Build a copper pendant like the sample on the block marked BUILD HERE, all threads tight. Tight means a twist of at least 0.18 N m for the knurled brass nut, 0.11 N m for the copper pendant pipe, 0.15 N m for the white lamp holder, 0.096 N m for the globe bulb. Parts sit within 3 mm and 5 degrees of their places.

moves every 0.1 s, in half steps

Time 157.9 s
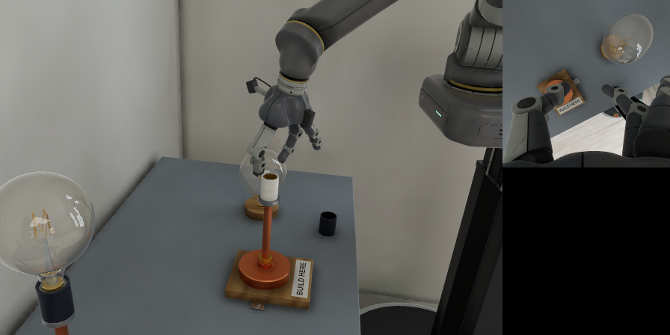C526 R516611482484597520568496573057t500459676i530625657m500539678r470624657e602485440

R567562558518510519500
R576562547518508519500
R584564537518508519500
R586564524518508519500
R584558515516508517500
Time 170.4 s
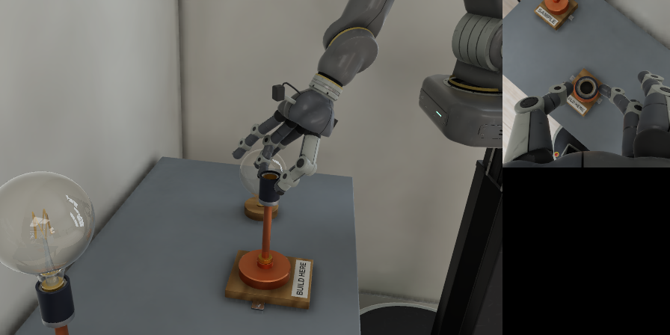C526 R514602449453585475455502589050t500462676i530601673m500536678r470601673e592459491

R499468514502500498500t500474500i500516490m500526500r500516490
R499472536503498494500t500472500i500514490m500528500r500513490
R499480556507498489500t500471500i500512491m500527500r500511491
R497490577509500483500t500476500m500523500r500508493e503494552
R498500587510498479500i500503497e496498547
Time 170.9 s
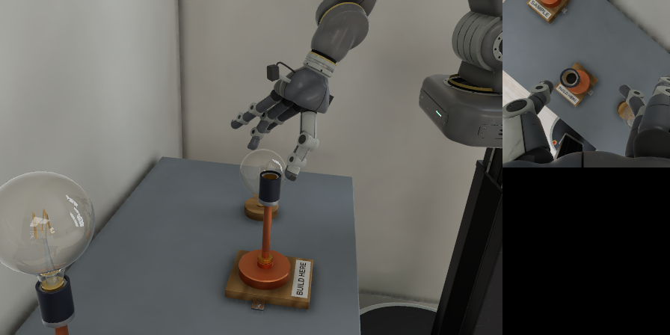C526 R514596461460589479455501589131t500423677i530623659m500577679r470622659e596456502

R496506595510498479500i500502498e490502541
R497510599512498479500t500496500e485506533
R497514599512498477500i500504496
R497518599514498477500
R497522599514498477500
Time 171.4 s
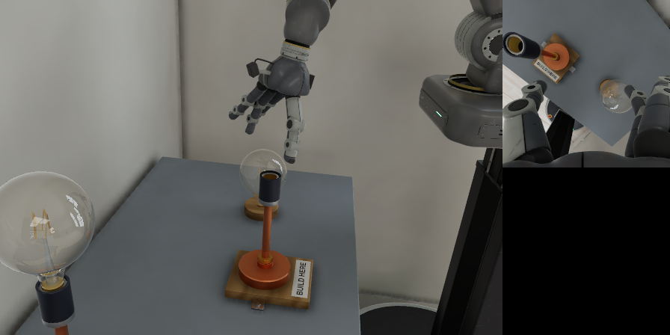C526 R513600488479597488452500588145t500415676i530622659m500583678r470624657e591458511

R497526597514498479500
R496530595512500479500i500504496
R498532589512500479500
R497534575511498485500i500503497
R497536558507498491500
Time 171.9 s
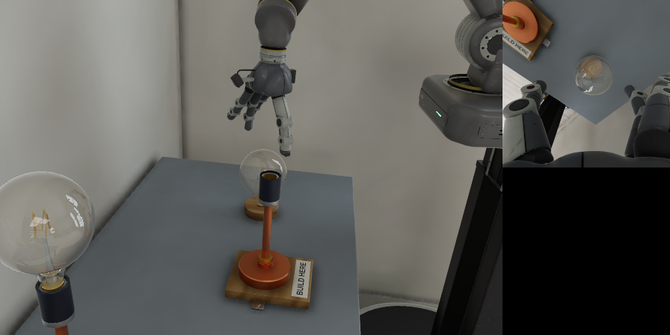C526 R512608513498600498451500587146t500414676i530622660m500583678r470624657e580464516

R501534538504500496500
R502528518i500503497
R500518504502500500500
R500508500
Ri500503497
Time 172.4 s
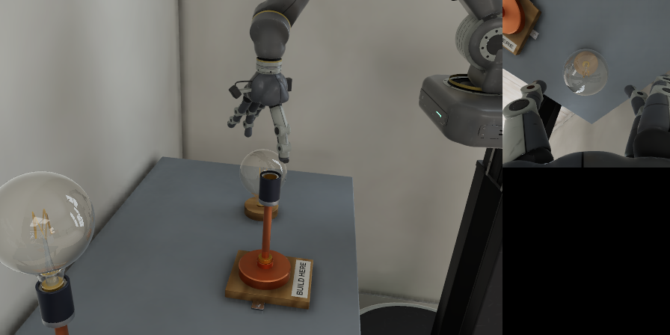C526 R513614518500600500451500587146t500414676i530621661m500583678r470624657e575468518

R500500500
R500500500
Ri500503497
hold
R500510500i500503497
R500526500i500503497
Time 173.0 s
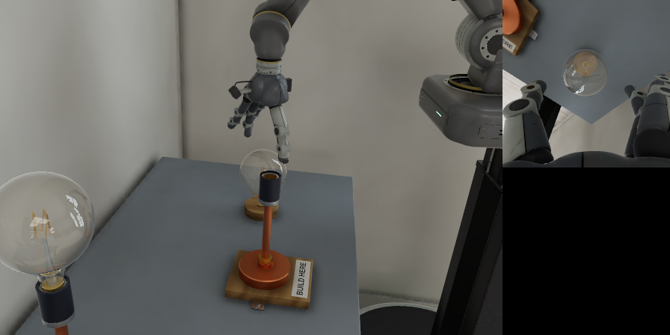C526 R513615518500600500451500587146t500414676i530618663m500583678r470624657e574469518

R500542500i500503497
R500552500t500501500i500507494m500499500
R500554500t500505500i500508493m500495500
R500552500
R500544500m500496500
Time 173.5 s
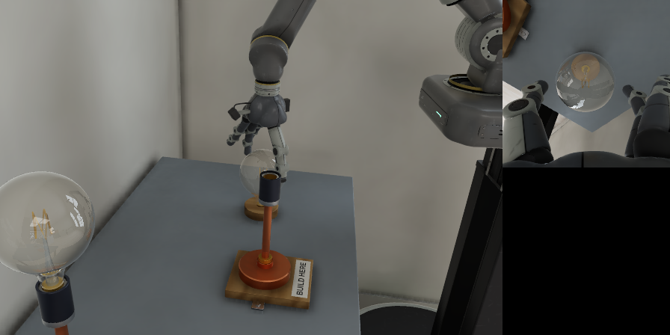C526 R512629518500600500451500587138t500418676i530621660m500579678r470624657e565476518

R500532500t500502500m500496500
R500520500t500502500m500496500
R500512500t500503500m500496500
Rt500503500m500496500
R502502500t500503500m500496500
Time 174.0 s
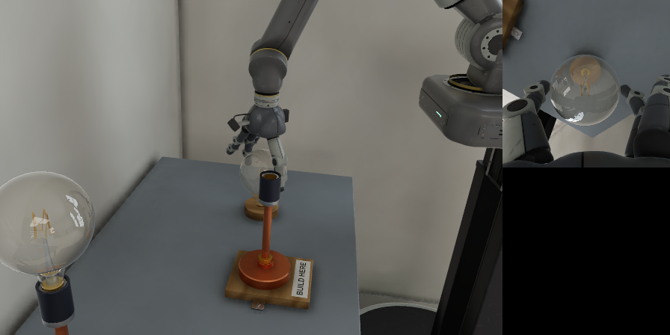C526 R512634518500600500451500587128t500422677i530621660m500573678r470624657e562479518

Rt500503499m500496500
R500502500t500503499m500496500
Rt500503500m500496500
Rt500504500m500496500
Rt500504500m500495500
Rt500501500m500499500
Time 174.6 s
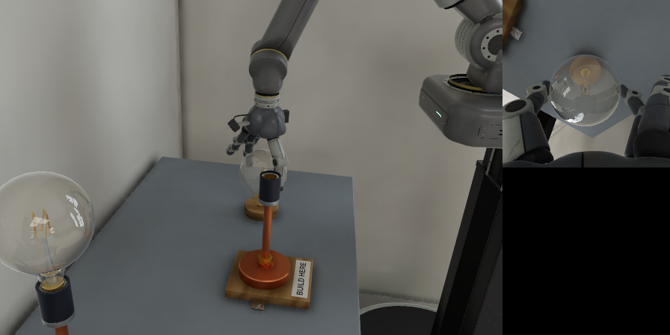C526 R512635518500600500451500587118t500426676i530622660m500568678r470624657e562479518

Rt500502501i500502498m500494501r500498502
Rt500506501i500498502m500489501r500495504
Rt500508501i500494505m500487501r500492506
R500490500i500492506r500492506
R500478500t500510501i500491506m500486500r500492506
R502456498500494500500i500493505r500492505
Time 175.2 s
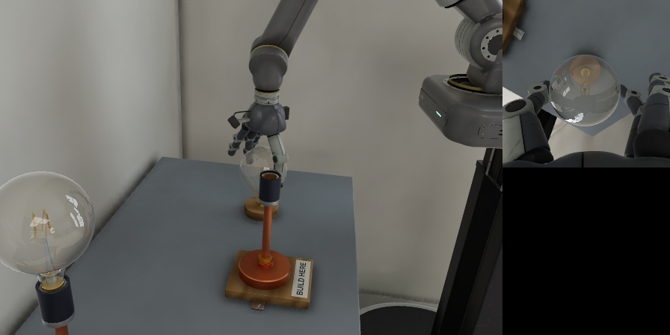C526 R512631518500600500450500587115t500427676i530611668m500566678r470614665e563478518

R501430494500484500500i500492505r500492505e543460510
R498416482500466500500i500492505r500492505e553454509
R499412466500448500500
R500414450500436498500i500495503r500494504
R499420442500432498500i500496502r500494504
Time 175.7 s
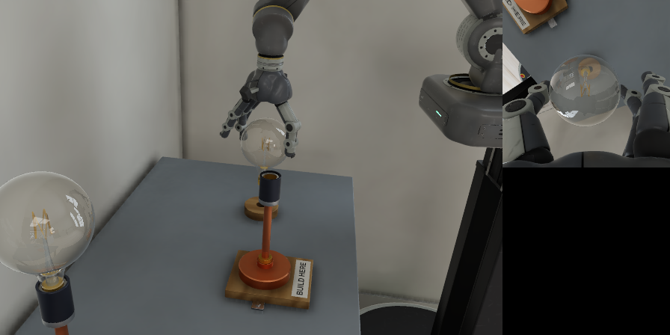C526 R512609509499600500418499557115t500427676i530602673m500566678r470603672e577466519

R498426436500432498500r500493504
R498430430500432498500i500498501r500493504
R497432426500432498500i500497501r500494503
R497434424500432498500
R499438424500432498500
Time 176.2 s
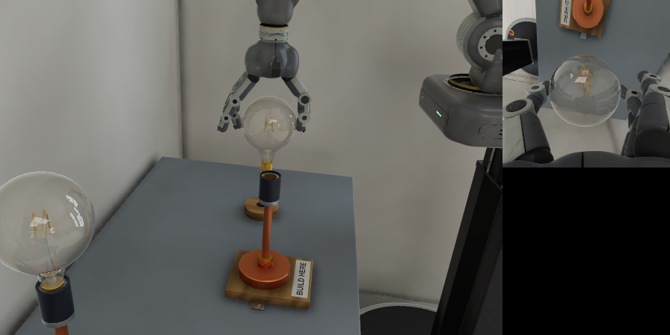C526 R512590489500600501400500495115t500428676i530597675m500566678r470595676e586460515

R497440422500432500500i500497501
R499444420500434498500
R499444418500434498500
R497448416500432498500
R497450416500432500500
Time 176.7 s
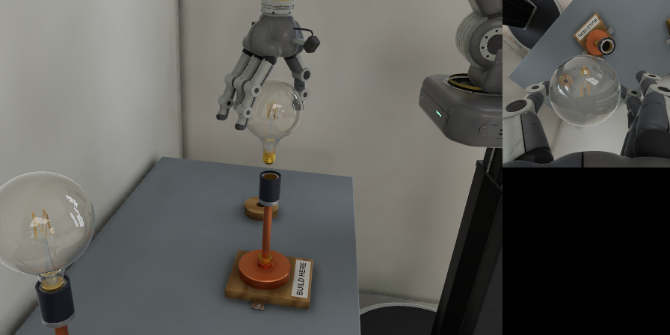C526 R512574467500600501424500435115t500427676i530595676m500566678r470595676e588459511

R499458418498442500500
R499464422500456500500
R498476434500470500500
R497490448500484498500
R499504468
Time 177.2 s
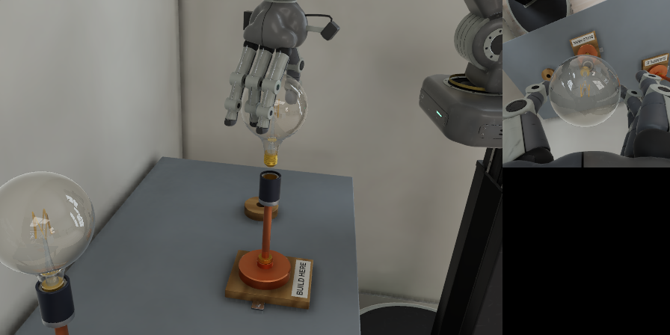C526 R512568449501600501449501414115t500427676i530595676m500566678r470595676e584462506

R501514484498498500500e486508501
R500512496
R500506502
hold
hold
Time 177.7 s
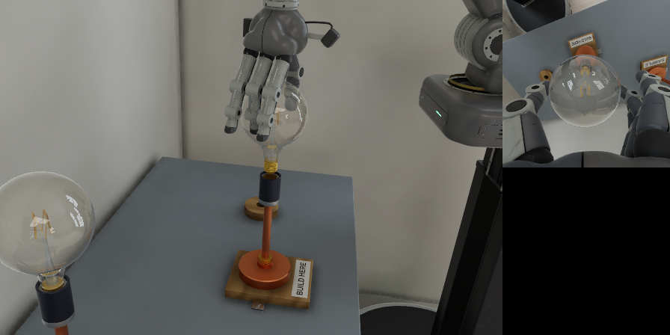C526 R512570448500600500449500414115t500427676i530595676m500566678r470595676e582463506

R500500500
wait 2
R502502500
R502504498
R500506498
R500508500
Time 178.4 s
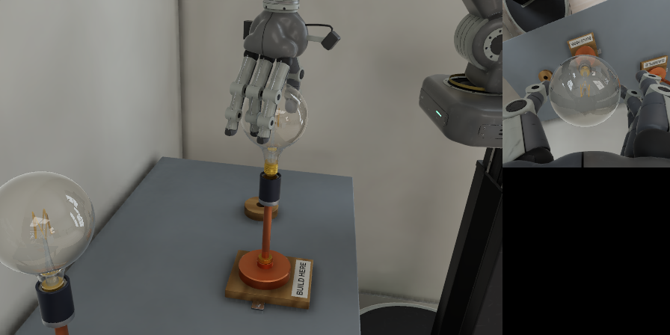C526 R512571447500600500449500414115t500427676i530595676m500566678r470595676e581463506

R500510502
R500510502
R500510500
R500510500
R500508500
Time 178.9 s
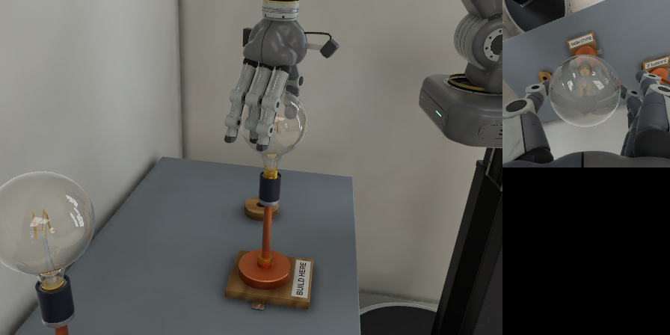C526 R512575447500600500449500414115t500427676i530595676m500566678r470595676e580464506

R500508500
R502506500
hold
R500502500
hold
hold
